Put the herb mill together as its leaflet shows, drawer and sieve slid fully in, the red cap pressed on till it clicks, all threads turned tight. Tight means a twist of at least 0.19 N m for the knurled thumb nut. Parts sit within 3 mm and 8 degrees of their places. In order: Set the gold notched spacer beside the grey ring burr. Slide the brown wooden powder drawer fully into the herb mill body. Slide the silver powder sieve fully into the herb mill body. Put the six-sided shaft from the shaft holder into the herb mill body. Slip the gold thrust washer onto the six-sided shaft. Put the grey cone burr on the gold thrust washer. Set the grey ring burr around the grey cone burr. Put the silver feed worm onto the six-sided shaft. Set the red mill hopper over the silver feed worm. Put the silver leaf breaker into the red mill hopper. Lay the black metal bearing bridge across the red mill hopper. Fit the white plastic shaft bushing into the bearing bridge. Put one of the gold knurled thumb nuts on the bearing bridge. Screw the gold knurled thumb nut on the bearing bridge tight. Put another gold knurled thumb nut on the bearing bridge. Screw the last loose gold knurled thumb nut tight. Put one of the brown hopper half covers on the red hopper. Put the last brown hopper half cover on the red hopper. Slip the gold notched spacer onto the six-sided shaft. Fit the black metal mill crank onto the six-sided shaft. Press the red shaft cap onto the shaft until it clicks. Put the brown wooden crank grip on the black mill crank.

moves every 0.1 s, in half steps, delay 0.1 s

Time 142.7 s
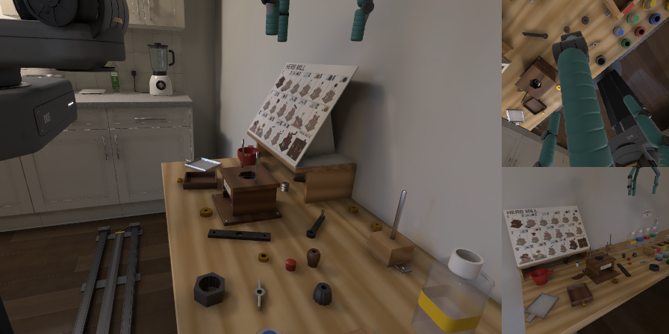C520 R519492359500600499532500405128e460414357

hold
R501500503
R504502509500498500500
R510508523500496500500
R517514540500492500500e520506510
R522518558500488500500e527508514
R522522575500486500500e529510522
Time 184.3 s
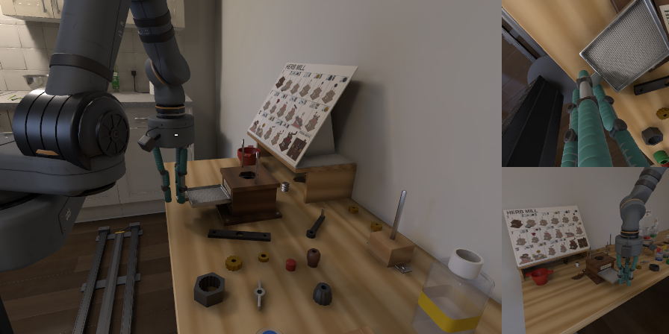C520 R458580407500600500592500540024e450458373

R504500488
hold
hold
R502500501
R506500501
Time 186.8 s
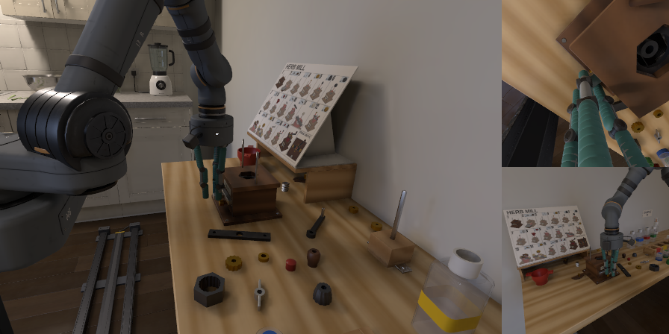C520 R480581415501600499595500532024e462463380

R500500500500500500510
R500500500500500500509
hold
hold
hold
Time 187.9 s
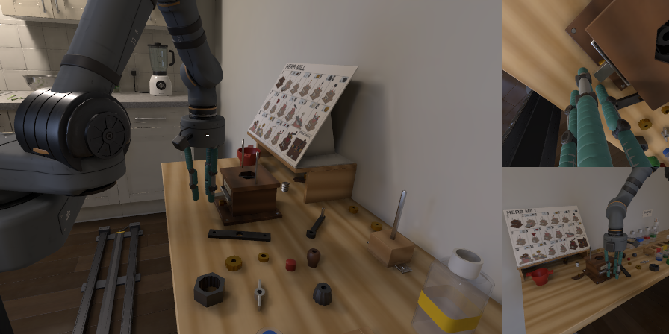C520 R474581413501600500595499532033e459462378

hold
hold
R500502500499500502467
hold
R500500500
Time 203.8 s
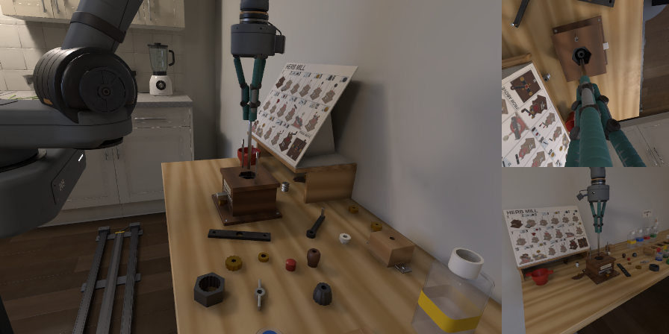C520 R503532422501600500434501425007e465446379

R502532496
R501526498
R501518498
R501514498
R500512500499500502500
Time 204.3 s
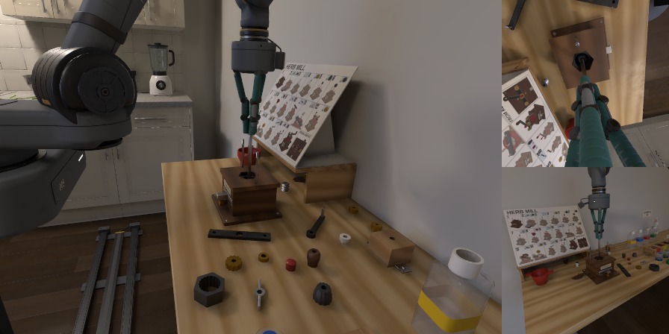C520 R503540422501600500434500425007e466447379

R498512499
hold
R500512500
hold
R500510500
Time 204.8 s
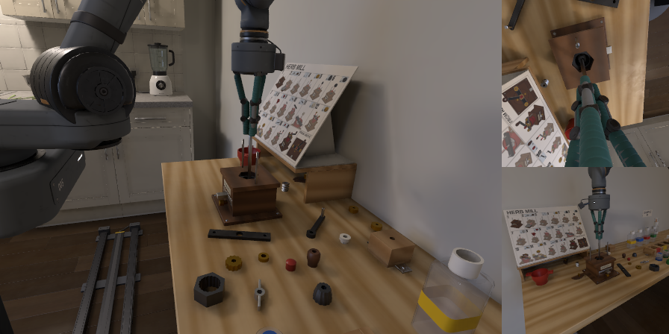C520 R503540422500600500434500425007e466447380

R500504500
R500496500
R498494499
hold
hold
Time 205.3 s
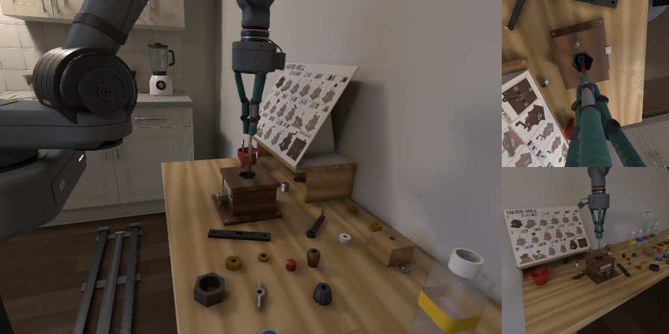C520 R503540422500600500434500425007e466447380

hold
R503504499
R502506496
R502510496
R500510500
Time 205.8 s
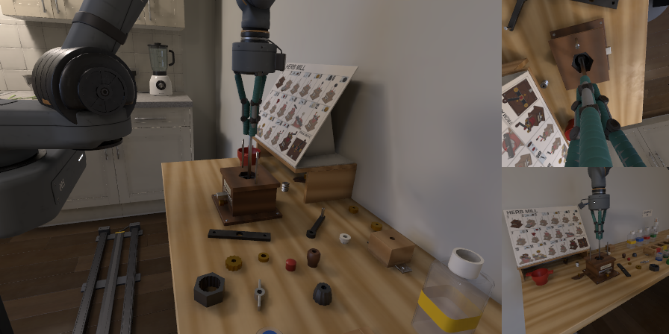C520 R503540421500600500434500425007e467447380

R500512500
hold
hold
R500504500
R500496500
R500494500
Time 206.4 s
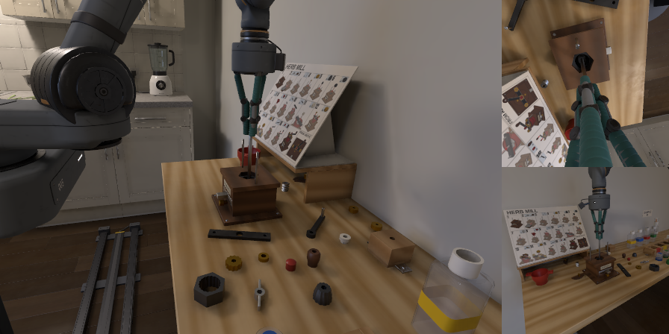C520 R503540421500600500434500425007e466447379

hold
hold
hold
R499504502
R497506505
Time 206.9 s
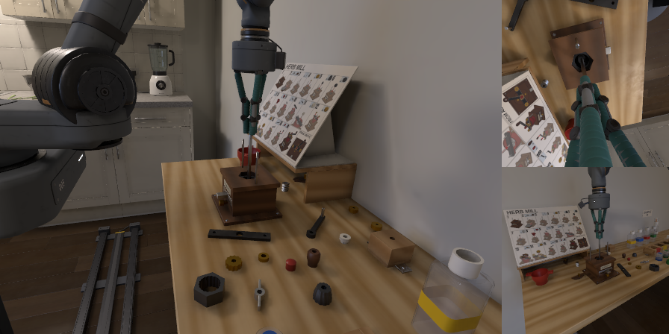C520 R503539421500600500434500425007e466447379

R498510504
R501510503
R500508500
R500502500
hold
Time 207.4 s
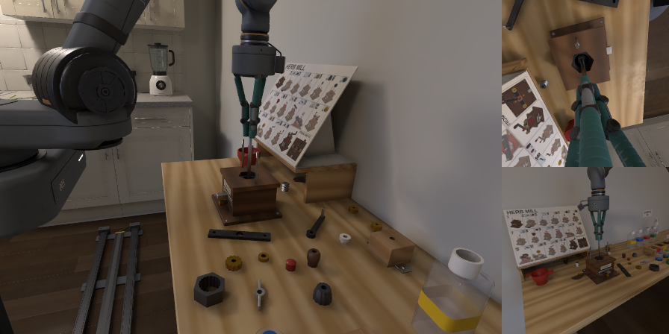C520 R503542422500600499434499425007e467448380

hold
R500512500
R501522498
R501516498
hold
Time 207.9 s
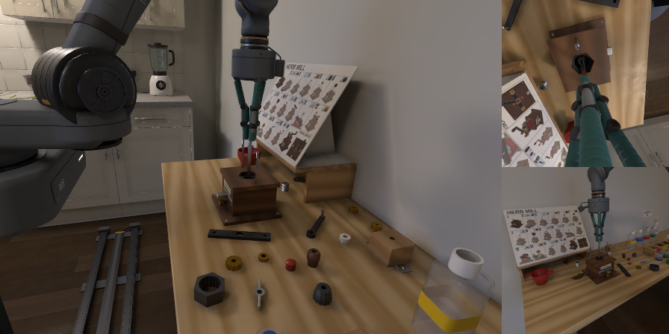C520 R503544422500600499434499425007e467448381

R498500499
hold
R500500500500500500515
hold
hold
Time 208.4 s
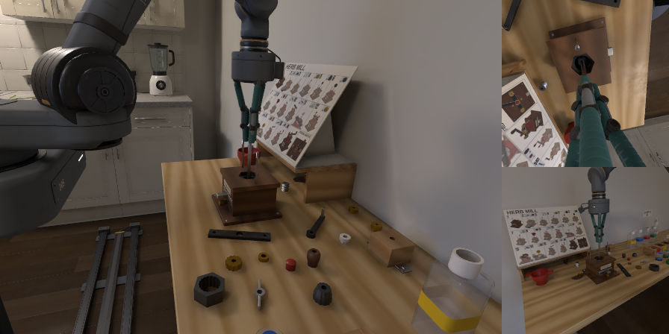C520 R503545422500600500434500425007e467448381

hold
hold
hold
hold
hold
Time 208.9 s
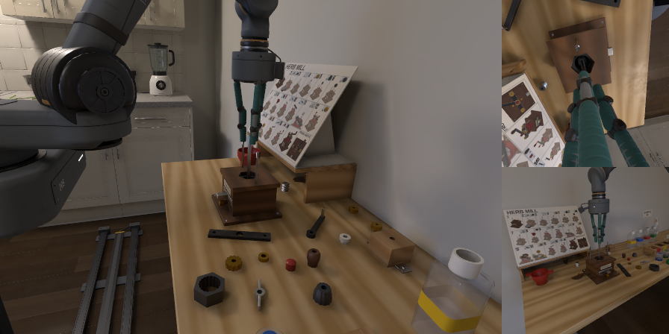C520 R503545422500600500434500425022e467448381

hold
hold
R501474498
R501452489
R508458450
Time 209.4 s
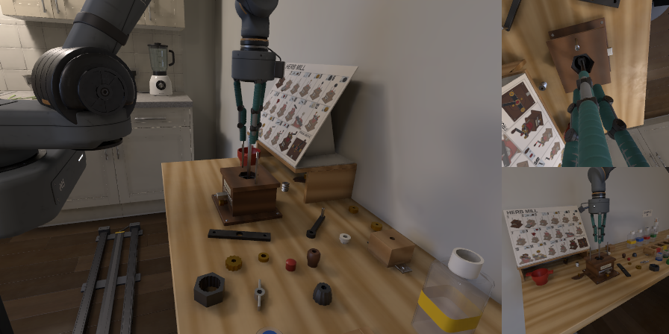C520 R503543422500600500434500425022e467448380

R515482406500500500512
R519504384
R519524384
R516552398
R515576409498500499500
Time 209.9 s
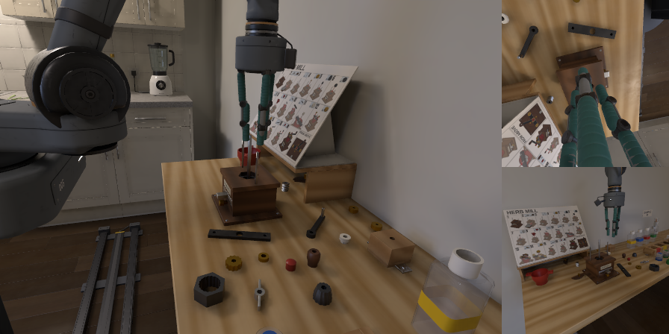C520 R506539399500600501434501425034e464443364

R513592421
R512600429
R511604436
R510602438e555538485
R509592444
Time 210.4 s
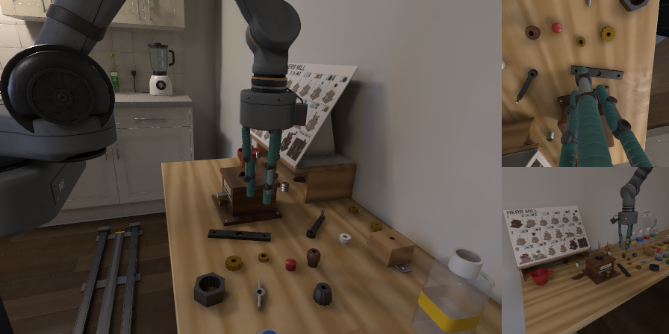C520 R510564378500600500434500425034e474448358

R507576452
R507552470
R503532481
R502512492
hold
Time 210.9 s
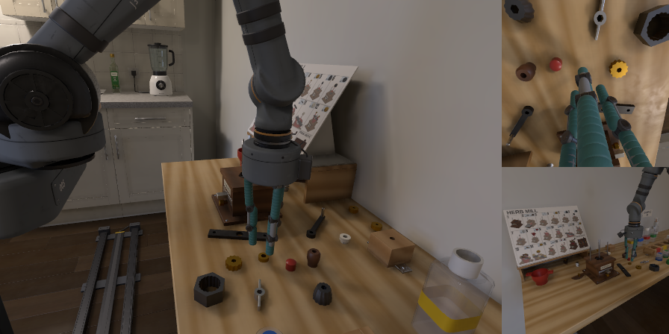C520 R511582367500600500434500425034e486457355

R500500500
hold
R500504500
R500518504
R499534511498502499500
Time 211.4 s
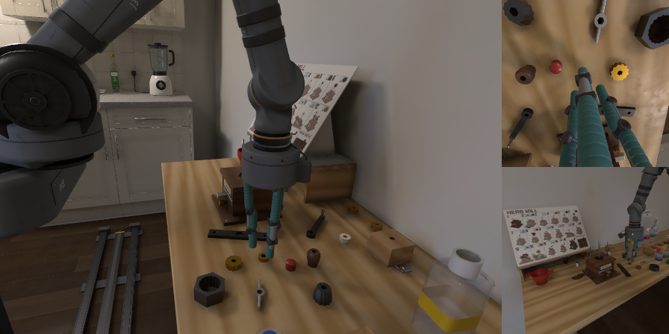C520 R511584366500600500434500425034e486457355

R498536508
R500528504
R500516500
hold
hold
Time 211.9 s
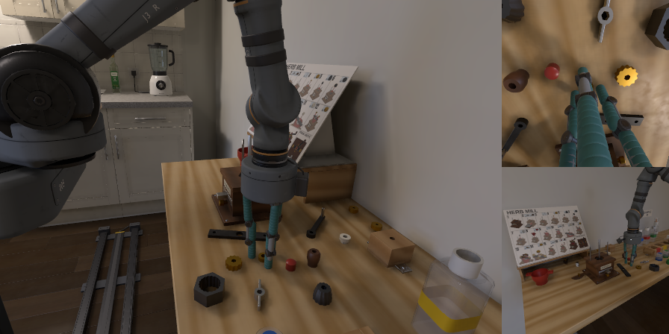C520 R511591368500600499434500425034e490462359

R500500500500500500466
hold
R500500500
hold
hold
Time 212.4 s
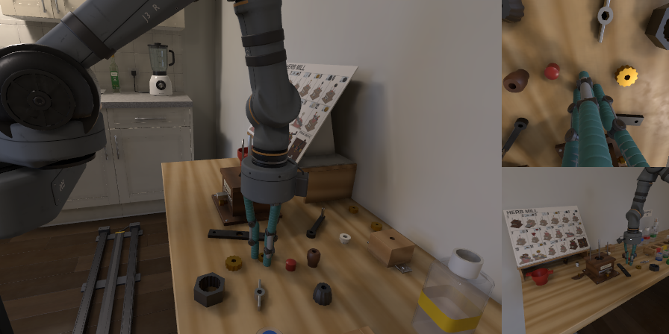C520 R511591368500600499433500425021e490462359

hold
hold
hold
R499474502
R499446506
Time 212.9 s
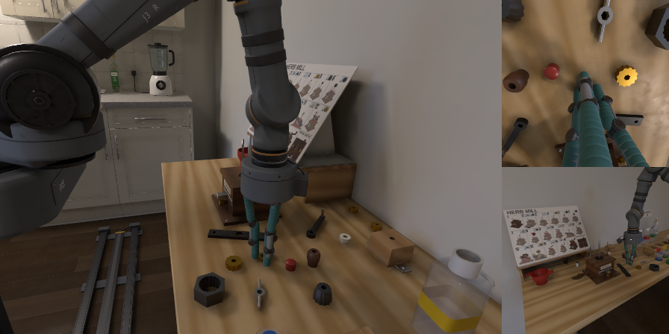C520 R511590368500600499433500425020e490462359

R495420522
R491404538
R491396552
R491396556499498502500
R490394558
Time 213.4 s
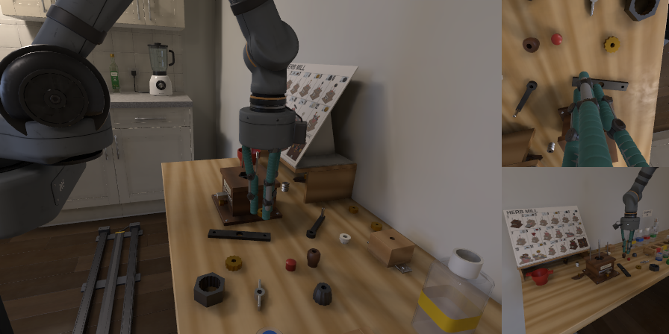C520 R510566377501600500434501425020e476449357

R490396558
R488400566
R487408577
R485428591
R483450604
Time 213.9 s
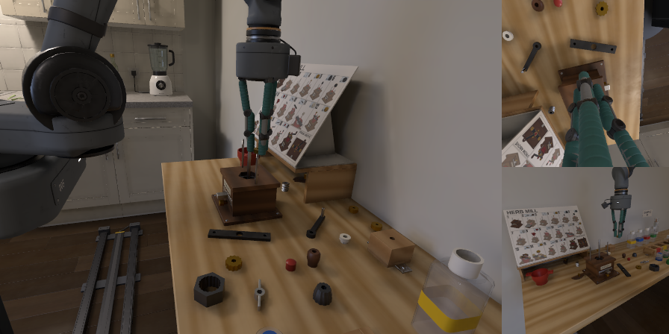C520 R507539395501600500434501425020e464443360

R483474604
R485490596502500501500
R488498571
R493500544
R497500519
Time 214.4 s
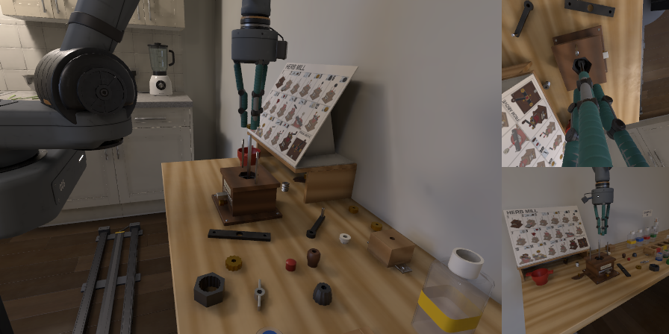C520 R503534418500600499434500425020e464445376

R500500504
R500500500
hold
R499502502
R500512509
R500522513
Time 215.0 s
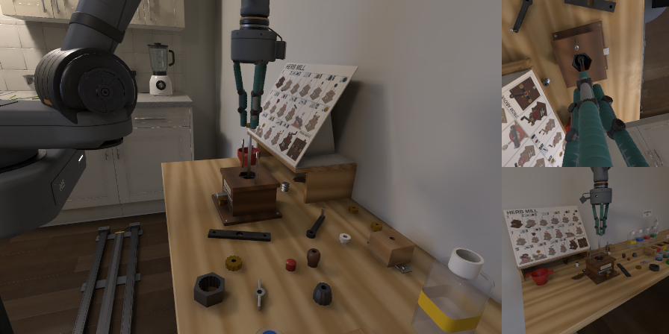C520 R503534419501600500434500425020e464445377

R501524512
R498520508
R499516502
R500512500
R500506500
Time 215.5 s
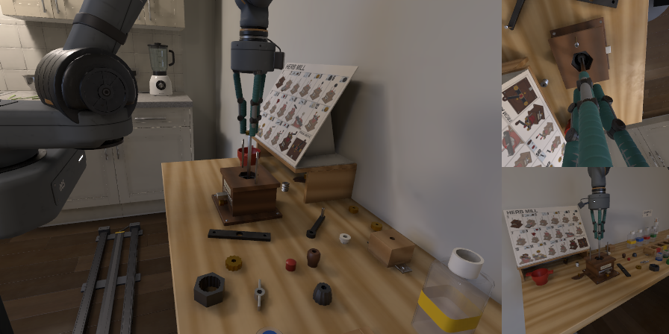C520 R503540422501600500434500425020e465447380

R500502500
hold
hold
R500526500
R502552501e519516507
R502568501
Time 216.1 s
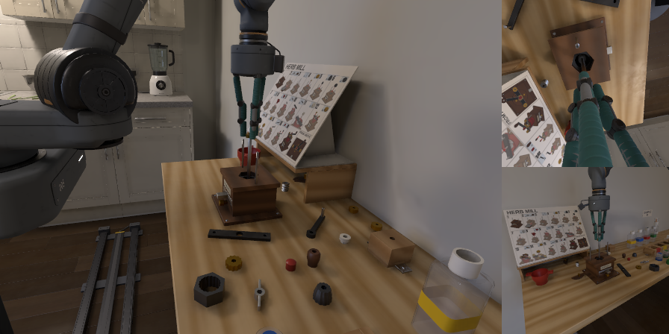C520 R502543422500600500434500425020e466447381

R501572498
R500574500
R500568500
R500552500
R500532500
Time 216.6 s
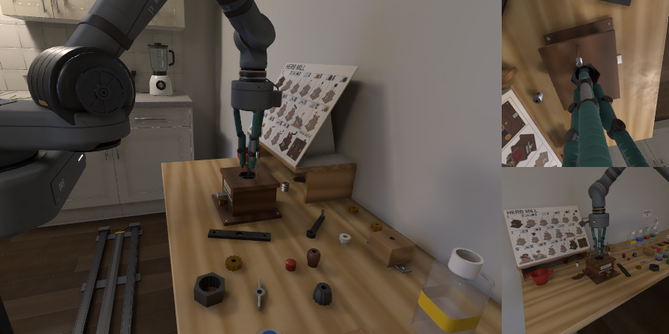C520 R503562422500600500434500425020e472454386

R500514500
hold
hold
R500500500
R500500500500500500511
hold
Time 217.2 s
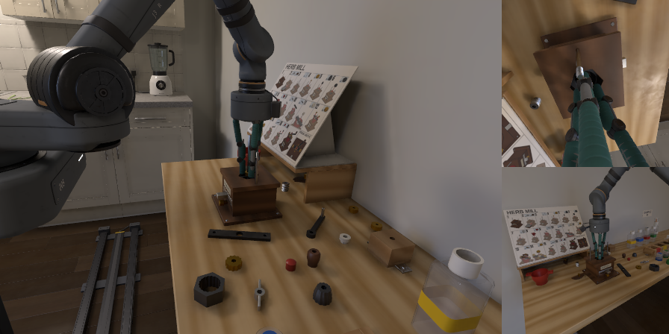C520 R503567422501600500434500425020e473455387

hold
hold
hold
hold
R500476500
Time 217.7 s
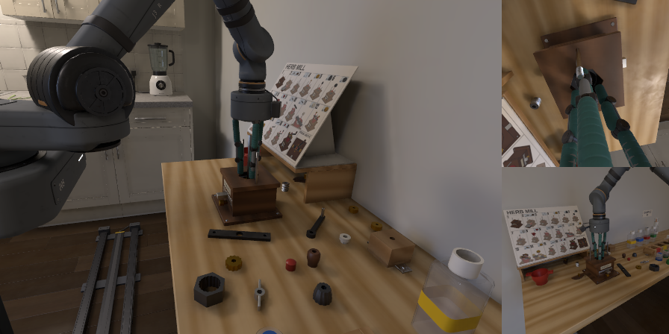C520 R503567422501600500434501425031e473455387

R500446500
R500420500
R498406499
R500400500499498502500
R503402495499496502511
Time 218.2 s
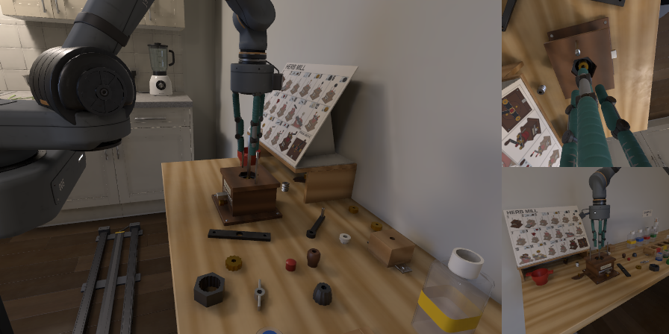C520 R503548422501600501434501425031e468449382

R517430459497488501500
R532464420498478499500
R546486393500474500500
R550496386499472502500
R546506389499472502500
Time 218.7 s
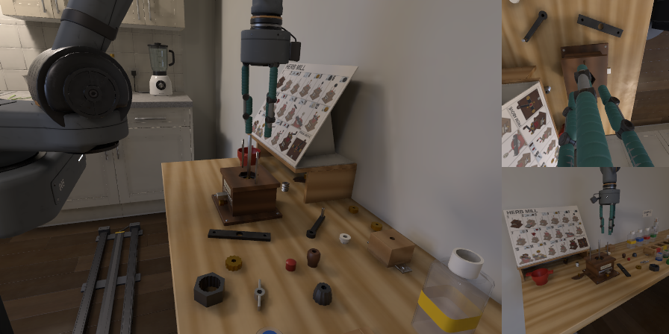C520 R510535404501600501448501415042e466444369

R545518391498472499500
R545534395498472499500
R542550400500472500500
R539566407500472500500
R538578414498472499500
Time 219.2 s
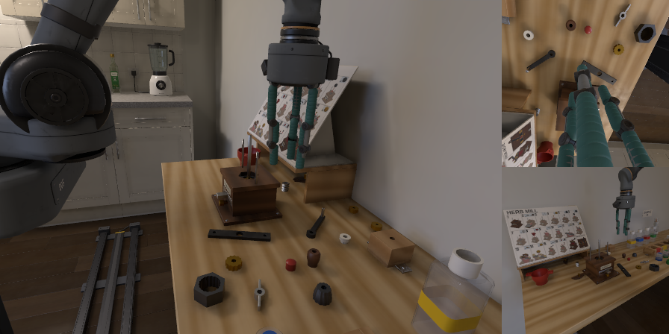C520 R522544375500600501472501404042e472445354

R534584421499474497500
R533586423499474497500
R533586423499474497500
R533584423501474498500
R530574432501478498500
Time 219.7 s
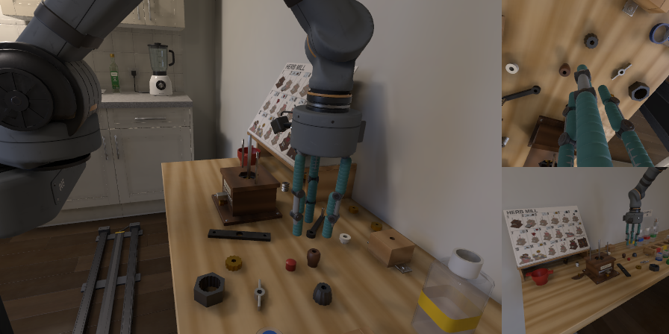C520 R531567354500600500498500400042e485454345

R524562445499480497500
R517542464499486497500e520530474
R510522480
R505508491501498498500
hold
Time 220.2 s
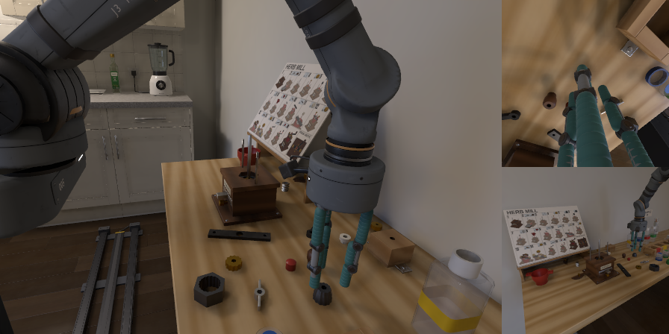C520 R535580342500600501510501401042e494464337

hold
R500500500498500499500
hold
hold
R500516504500502500500
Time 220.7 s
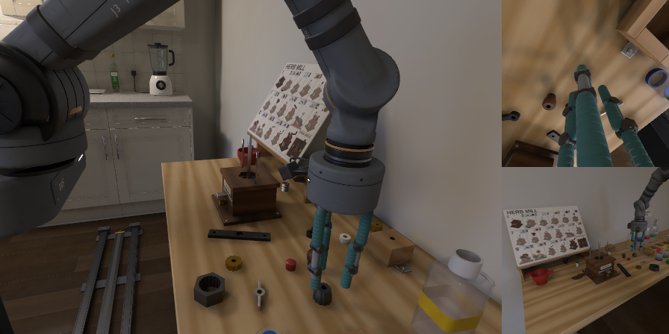C520 R535580342500600500511500401042e494464337

R498532508500504500500
R499536506500504500500
R499530502
R500518500
hold
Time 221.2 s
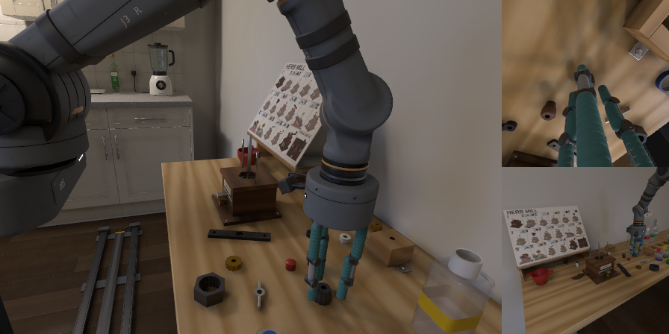C520 R535587343500600500509500400042e497468338

hold
hold
R498500499500500500460
R500500500500500500460
R500500500500500500460
R500500500500500500463
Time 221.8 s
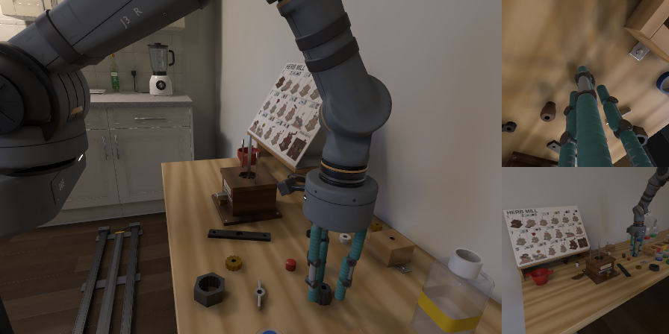C520 R535587343501600500509500400034e498468338

hold
hold
hold
hold
hold
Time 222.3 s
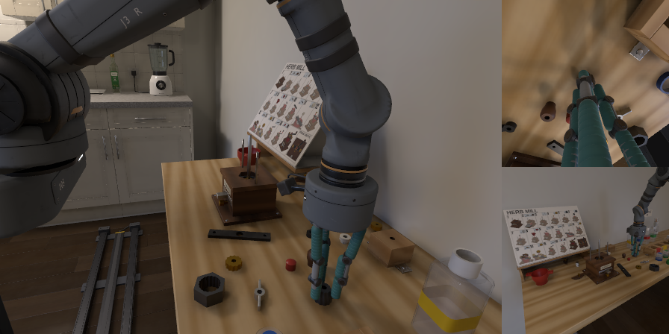C520 R535587343500600500509500400024e498468338

hold
R499474502
R496446507
R490424529500496500500
R480414553499494502500
R474410568499492502500
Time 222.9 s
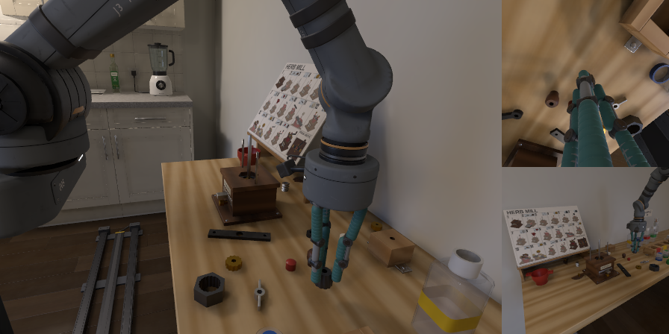C520 R534577346501600501509501400024e492461339

R471410573499492502500
R471410573499492502500
R471410573502492501500
R470410575502492501500
R470412577499492502500
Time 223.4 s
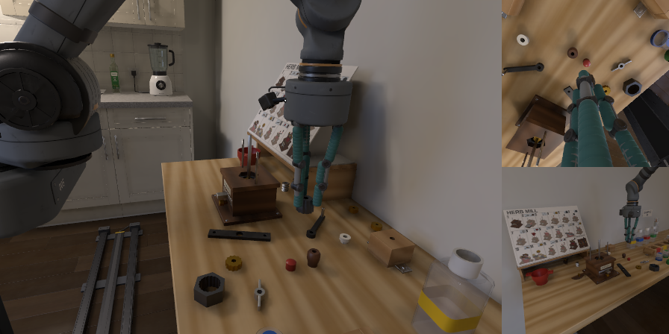C520 R527553365501600500517500401024e478449347

R468422585499492502500
R466434593499492502500
R461452602499490502500
R458470607500490500500
R457486610502492501500
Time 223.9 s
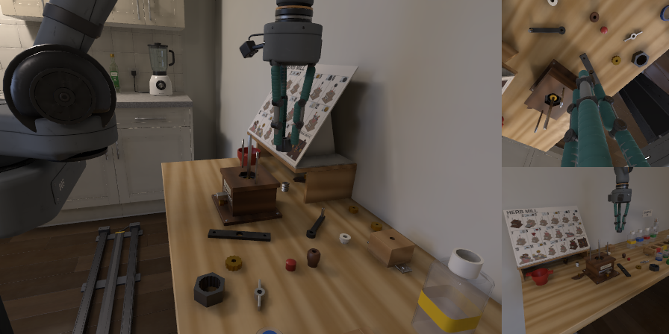C520 R518533388501600500524500403024e469445358

R458494609502492501500
R460500599502492501500
R468500585500494500500
R476498560
R486500536503498499500
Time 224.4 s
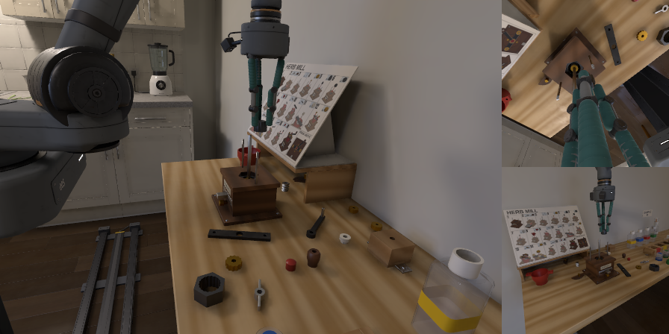C520 R507531415501600500531500405024e467446374

R494500515
hold
hold
hold
R492510503499500502500
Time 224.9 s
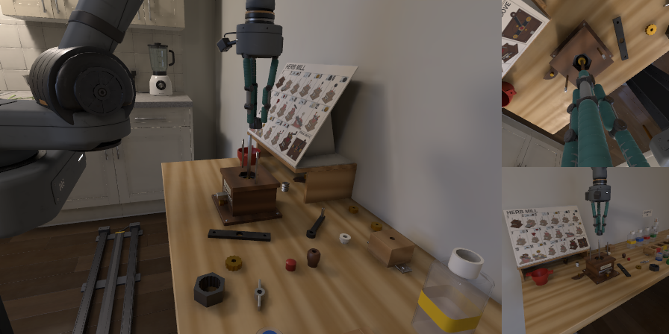C520 R506531420501600501532501405024e466446377

R483522507e502508505
R485524508497498501500e500508504
R491518504
R495514502
R497514501
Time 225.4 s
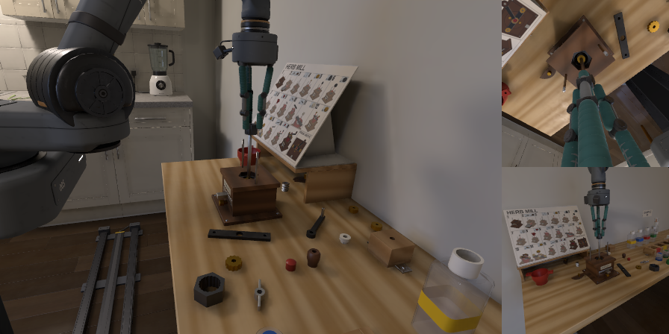C520 R503536422500600499533499406024e466448378

R500508500
hold
hold
R500520500
R500542500
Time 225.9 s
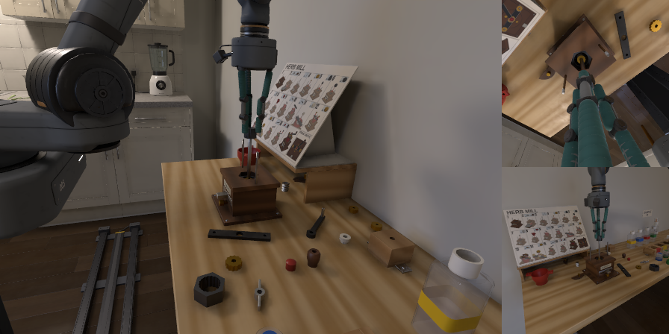C520 R503538422500600500533500406024e467448378

R500558500
R500564500
R500566500
R501566498
R501560498
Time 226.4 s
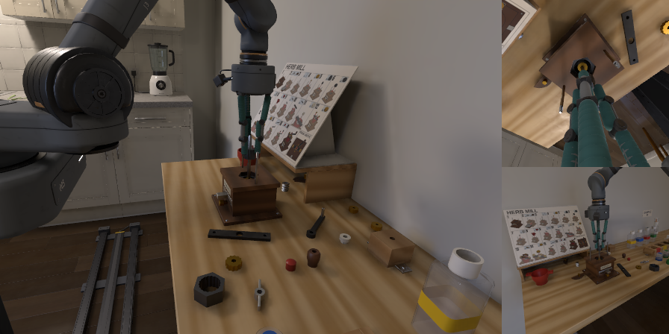C520 R503553422500600499533499406024e470452382

R500554500
R500540500
R500526500
hold
R499502497
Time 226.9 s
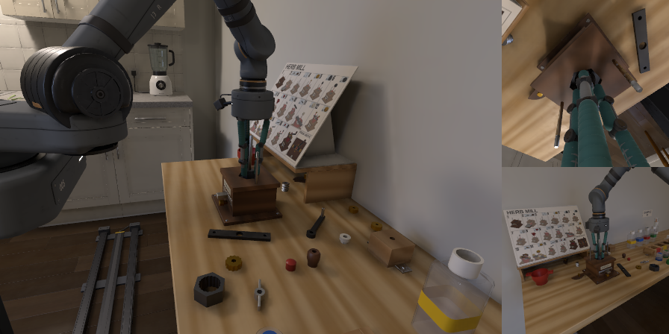C520 R503566422500600500533500406024e474456385

hold
hold
R500502500500500500510
hold
R500500500
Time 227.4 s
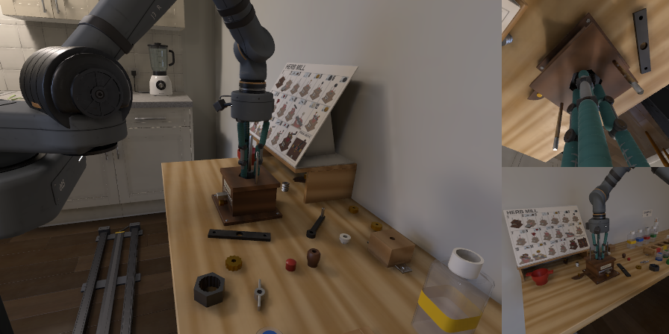C520 R503567422500600500533500406025e474456385

hold
hold
R500500500
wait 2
R500478500
R500454500
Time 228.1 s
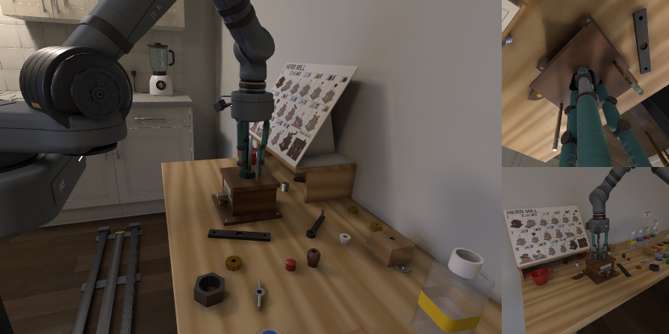C520 R503567422500600500533500406034e474456385

R500430500
R498416499
R499408502
R499408502
R500412500
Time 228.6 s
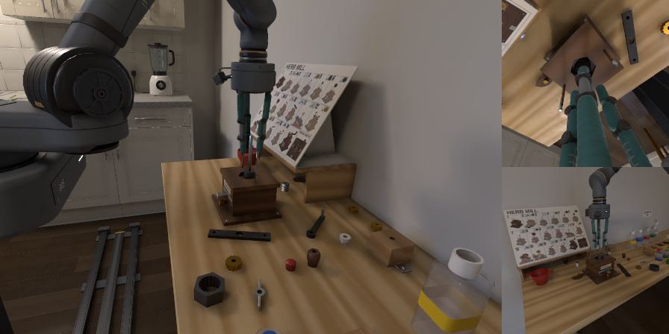C520 R503548422500600501533500406034e468450380

R500420500
R500438500
R499458502
R500482500
R500496500
